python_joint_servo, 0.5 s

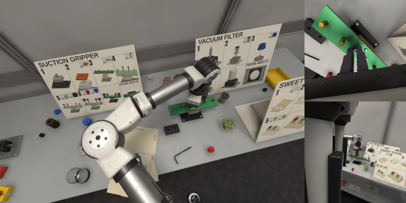R joints -12 95 85 109 84 94 49, 587 -318 100, 0 1 -100, 56 -83 0, 8. Torso joints 604. Base. Camera 445 -16 655, 41 -27 -87, -60 -80 -4
arm.servo_j([-0.212, 1.651, 1.476, 1.905, 1.465, 1.639, 0.852])
arm.gripper.move(0.008)
torso.move(0.604)
base.move(0.000, 0.000, 0.000)

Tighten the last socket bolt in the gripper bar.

arm.servo_j([-0.208, 1.613, 1.446, 1.908, 1.492, 1.680, 2.075])
arm.gripper.move(0.009)
